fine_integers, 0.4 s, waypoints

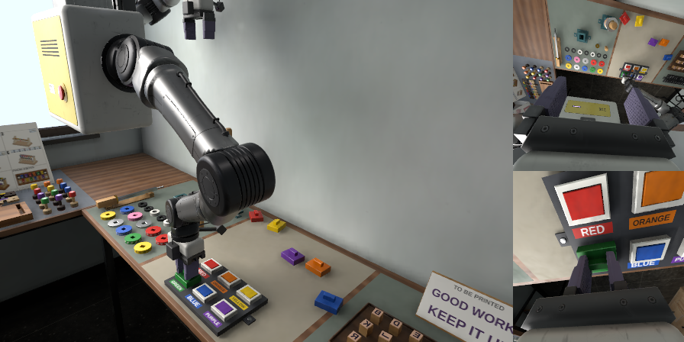R 70 -304 45, 0 0 -100, 1 -100 0, 27. L 340 0 638, 0 0 -100, 0 -100 0, 94. Base. Camera -303 -949 583, 65 68 -34, 73 -69 2
6985,-30411,4461,31412,111,13,2694,34002,-3,63797,31411,-1,0,9400,0,0,0

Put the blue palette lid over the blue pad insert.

6996,-30398,4321,31415,110,7,3797,34008,16,63811,31410,-3,1,9400,4,0,0
